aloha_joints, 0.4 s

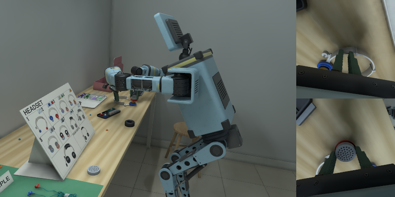R joints 104 33 -76 95 77 -95 -20, 535 -150 33, 0 2 -100, -99 16 1, 51. L joints 114 9 -87 60 -84 83 107, 596 11 39, -13 -21 -97, 85 -53 0, 14. Torso joints 346. Base. Camera -253 1421 586, 37 -88 -30, -90 -42 10
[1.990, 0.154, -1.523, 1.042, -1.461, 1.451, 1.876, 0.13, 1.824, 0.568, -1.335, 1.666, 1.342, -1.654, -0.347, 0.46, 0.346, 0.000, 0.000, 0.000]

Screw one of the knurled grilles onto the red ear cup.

[1.987, 0.149, -1.526, 1.031, -1.461, 1.455, 1.873, 0.12, 1.809, 0.562, -1.308, 1.666, 1.319, -1.674, 0.202, 0.43, 0.344, 0.000, 0.000, 0.000]
